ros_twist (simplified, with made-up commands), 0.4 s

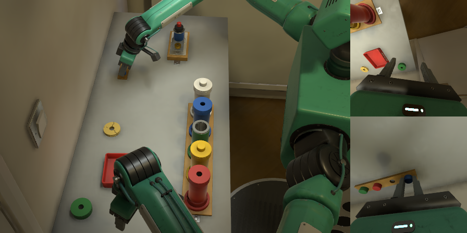R 725 -235 26, 34 1 -94, -4 100 0, 22. L 474 399 210, 17 -4 -99, 25 97 0, 71. Camera 267 815 1085, 15 -63 -76, -97 -24 1

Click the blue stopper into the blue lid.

right_twist: {linear: {x: -0.080, y: 0.050, z: 0.134}, angular: {x: 0.00, y: 0.00, z: -0.10}}
right_gripper: {position: 0.014}
left_twist: {linear: {x: 0.000, y: 0.000, z: 0.000}, angular: {x: 0.00, y: 0.00, z: 0.00}}
left_gripper: {position: 0.071}
